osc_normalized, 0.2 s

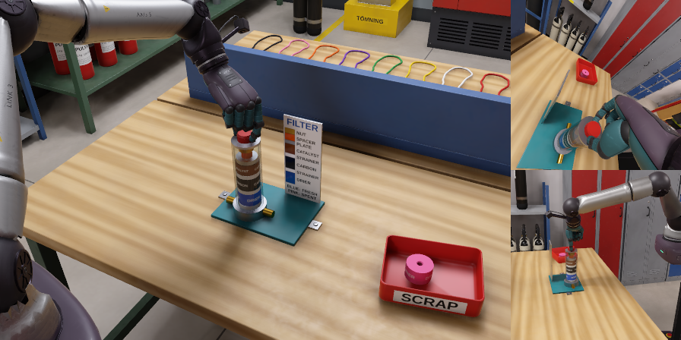R 603 111 204, 1 0 -100, -7 -100 0, 13, tips 13 28 124, 17 67 125, 7 45 63, -10 43 56, -22 42 51. Base. Camera -23 -532 762, 58 57 -59, 68 -73 -5

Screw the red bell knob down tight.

[0.003, -0.001, 0.000, 0.000, -0.001, -0.288, 0.99, 0.000, 0.000, 0.000, 0.000, 0.000, 0.000, 0.000, 0.000, 0.000, 0.000, 0.000, 0.000, 0.000, 0.000, 0.000, 0.000, 0.000, 0.000]
